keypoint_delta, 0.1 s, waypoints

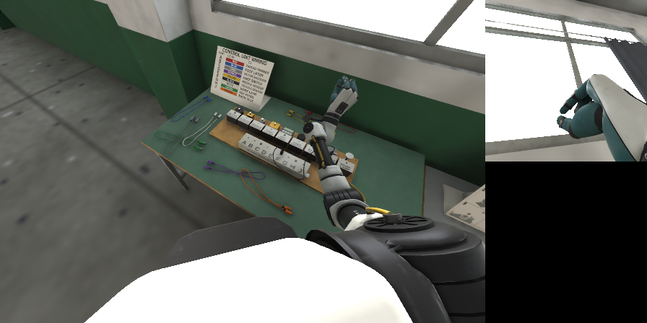R 392 370 612, 21 -19 96, 35 -90 -25, 0, tips 15 38 124, 16 56 126, 7 44 74, -10 40 66, -21 39 60. Base. Head -12 57. Camera 762, 0 84 54, 100 0 0

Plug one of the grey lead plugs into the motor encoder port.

R503487510475488502471487501t500500500i500500500m500500500r500500500l500500500 B500500500
